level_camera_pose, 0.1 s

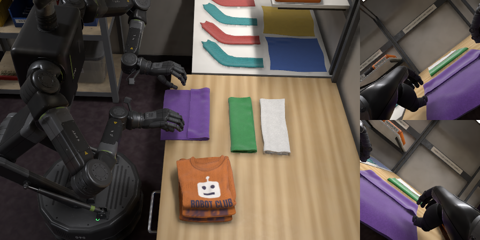R -19 1159 1037, 67 74 4, 74 -67 6, 30, tips 15 24 124, 21 69 125, 4 69 125, -13 70 122, -28 72 109. L -7 1157 1268, 67 74 -10, -73 68 12, 30, tips 15 -24 124, 21 -69 126, 4 -69 126, -12 -70 122, -28 -72 109. Base. Camera 2009, 0 74 68, 100 0 0
R495790509567574504574433506030t500500500i500500500m500500500r500500500l500500500 L498789567567574490427568512030t500500500i500500500m500500500r500500500l500500500 B500500500

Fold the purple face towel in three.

R488790509574566506566425506030i500501500 L491789567574566488435575511030i500499500m500499500
